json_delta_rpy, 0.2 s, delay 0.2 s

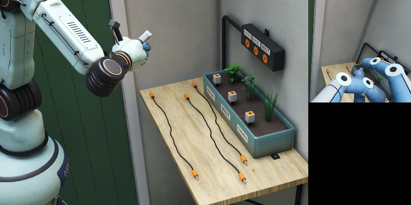R 393 -45 449, 39 92 -8, 90 -40 -19, 21, tips 0 28 102, 12 7 147, -12 7 147. Camera 403 -1213 985, 0 84 -54, 99 -6 -8

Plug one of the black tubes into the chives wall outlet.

{"arm": {"position": {"x": 17.9, "y": -8.6, "z": -24.8}, "rotation": {"roll": -9.0, "pitch": 1.8, "yaw": 6.4}}}
